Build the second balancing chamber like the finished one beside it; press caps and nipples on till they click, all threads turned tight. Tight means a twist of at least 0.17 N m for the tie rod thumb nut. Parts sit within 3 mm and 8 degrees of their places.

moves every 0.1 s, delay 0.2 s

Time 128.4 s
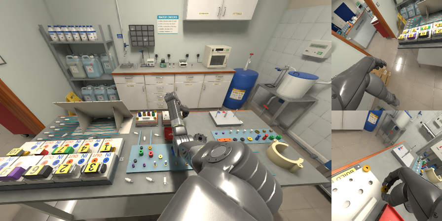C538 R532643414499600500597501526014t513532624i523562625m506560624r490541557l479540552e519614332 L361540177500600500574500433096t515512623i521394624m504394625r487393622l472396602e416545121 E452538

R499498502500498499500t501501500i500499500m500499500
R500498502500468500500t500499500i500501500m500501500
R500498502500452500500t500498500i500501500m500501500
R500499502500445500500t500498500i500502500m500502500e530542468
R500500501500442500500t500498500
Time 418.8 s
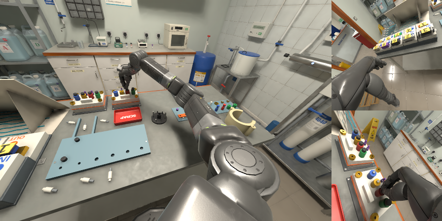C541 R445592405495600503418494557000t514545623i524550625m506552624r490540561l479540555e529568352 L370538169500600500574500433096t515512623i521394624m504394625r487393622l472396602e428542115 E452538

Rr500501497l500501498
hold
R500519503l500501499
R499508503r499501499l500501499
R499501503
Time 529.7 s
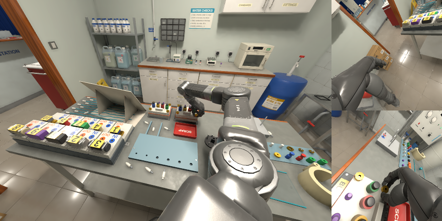C538 R556629402500600500595500470018t515531624i525562626m506565626r491540558l478540553e571562345 L363540176500600500574500433096t515512623i521394624m504394625r487393622l472396602e420543119 E452538

Ri499504500m500502500r499499503
Ri500501500l501498503
Rm500499500r500500502l500500502
Rr500500502l500500502
R500499501r500500502
Rr500500502l500500502
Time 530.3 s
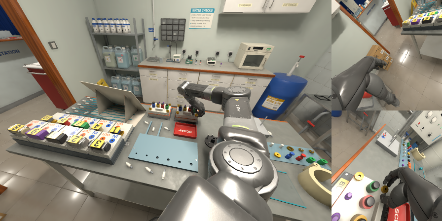C538 R556629402500600500595500470028t515526624i524568625m506569626r490539562l479538557e571562345 L363540176500600500574500433096t515512623i521394624m504394625r487393622l472396602e420543119 E452538

hold
Rr500501501
Rr500501501l500501501
Rr500501501
R499500500500489500500
R500500500500472500500
R500500500500461500500
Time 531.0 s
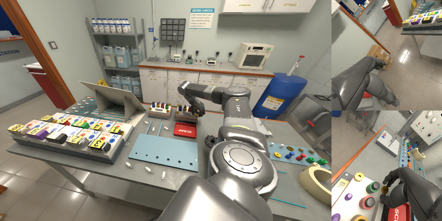C538 R556629402500600500596500471028t515526624i524568625m506569625r490540566l478539560e571562345 L363540176500600500574500433096t515512623i521394624m504394625r487393622l472396602e420543119 E452538

R500499500500458500500
R499499500500456500500
R499499500500457500500
R499499500500457500500e529493476
R499500500500457500500t500499501
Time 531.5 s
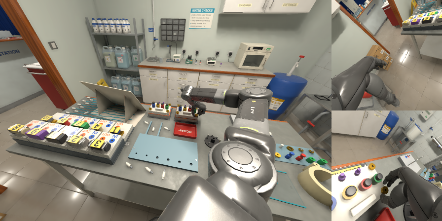C538 R557629402500600500591500541028t515526624i524568625m506569625r490540566l478539560e583559337 L363540176500600500574500433096t515512623i521394624m504394625r487393622l472396602e420543119 E452538

R499500500500469501500t500503501i500495500m500495500e521497480
R499499501500486501500t500504500
R497500501t500506500i500495500m500495500
R497500501500501500500t500505500i500495500m500495500
R498500501500516500500t500504500
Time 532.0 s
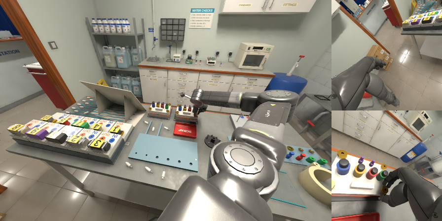C538 R556628402500600500559500581021t515528624i524564625m506564625r490540566l478539560e594557327 L362540176500600500574500433096t515512623i521394624m504394625r487393622l472396602e419543119 E452538

R499500501500537500500t501507498i499497499m500496498l500500499
R499500500500552500500t503521492i498492497m500491495r500500497l501500497
R499500500500557499500t505531486i498487494m499485492
R499499500499559499500t504528488i498487495r500500497
R499499499499558499500t503525490i498488496r500500497l501500497e460504526
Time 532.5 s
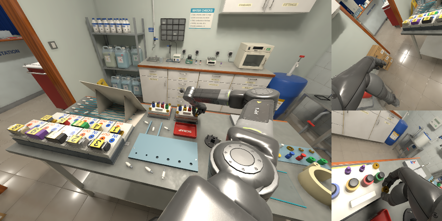C538 R556629402499600501592501539014t515533624i523561625m506563625r490540564l479539558e587558335 L362540176500600500574500433096t515512623i521394624m504394625r487393622l472396602e419543119 E452538

R499498499499542500500t502522491i498489496
R498498498500520500500t502526489i497487495m500484493r500500497
R498499498500505500500t502527487m500483492r500500497l500500498
Rt502527488l500500498
Rt502526489m500484493r500501497
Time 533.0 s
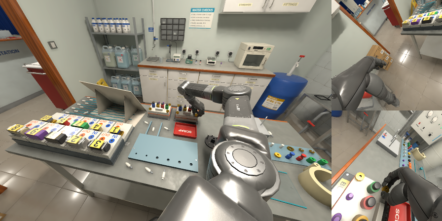C538 R556629402500600500595500469012t516534624i524560625m505563625r490540560l480539555e571561345 L363540176500600500574500433096t515512623i521394624m504394625r487393622l472396602e420543118 E452538

Rt501518493i499491497m500489495r500501499
Rt500506498i500497499m500497499r500500501
R499499498t500499500i500501500m500501500l500500501
Ri499501500m500501500
R499499499t500499500i499501500m500502500
Rt499499500i499502500m500502500 L499500500
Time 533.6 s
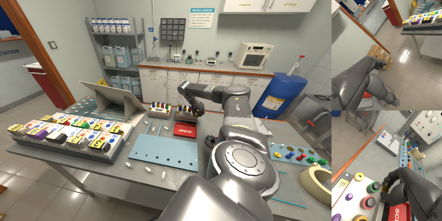C538 R556629402500600500595500469016t517532624i524562625m506564625r491540559l479539553e571561345 L363540176500600500574500433096t515512623i521394624m504394625r487393622l472396602e420543118 E452538

Rt499495500i500504500m500504500r500500501l500500501
Rt498494500i500505500m500503500r499500503l500500502
Rr500500504
Ri500501500r500500504l500500502
Rr500501503l500500502
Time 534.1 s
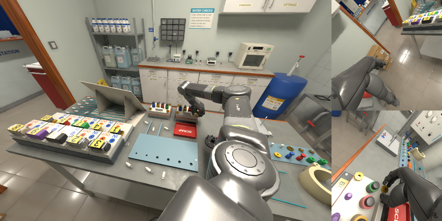C538 R556629402500600500595500470026t516527624i524568625m506568625r490540561l479539555e571561345 L363540176500600500574500433096t515512623i521394624m504394625r487393622l472396602e420543119 E452538

Rr500500502
R500499501m501500500r500500502l500500502
hold
Rl500500502
hold
hold
